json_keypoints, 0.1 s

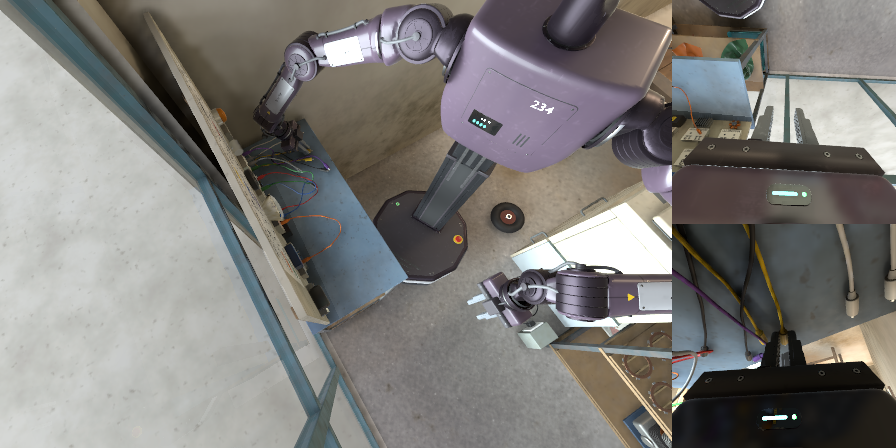R 159 -562 23, -24 42 -87, -87 -50 0, 11. L 407 196 284, 26 -14 -96, 48 88 0, 30. Base. Camera 632 -44 1125, -24 -21 -95, -56 83 -4
{"right": {"points": [187.4, -612.5, 127.7, 172.2, -554.2, 22.8, 145.2, -569.6, 22.8]}, "left": {"points": [376.2, 213.1, 398.6, 418.9, 218.1, 283.8, 395.0, 174.4, 283.9]}, "base": [0.0, 0.0, 0.000]}

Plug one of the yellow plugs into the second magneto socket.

{"right": {"points": [183.8, -605.5, 154.3, 168.0, -553.8, 46.7, 150.2, -563.1, 46.7]}, "left": {"points": [376.0, 213.2, 398.7, 418.7, 218.2, 283.9, 394.8, 174.5, 283.9]}}
